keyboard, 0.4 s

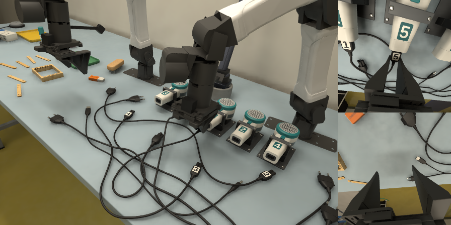R -276 310 698, -4 100 -6, 83 0 -56, 75. L 108 371 491, -4 100 -7, 78 -1 -63, 19. Camera 1269, 3 55 83, 100 -6 0

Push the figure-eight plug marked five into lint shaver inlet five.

L> d1 w1 j1 x10
